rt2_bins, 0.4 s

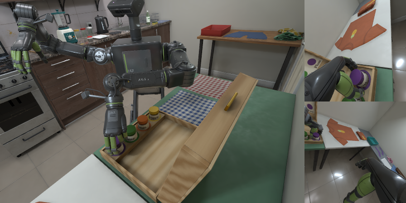R 341 -403 296, 0 0 -100, 100 0 0, 96, tips 15 -12 123, 21 106 124, 4 106 125, -13 107 122, -28 104 102. L 583 -39 65, 0 0 -100, -100 -9 0, 64, tips 15 -5 124, 25 -85 125, 5 -82 125, -10 -42 59, -21 -40 53. Base. Camera 964 151 505, -82 -9 -56, -5 100 -8

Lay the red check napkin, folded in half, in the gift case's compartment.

0 128 128 128 128 128 128 0 128 128 128 128 128 128 128 128 128 128 128 128 128 128 128 128 128 130 128 128 128 88 128 126 128 128 131 128 128 128 128 128 130 131 128 128 130 128 128 128
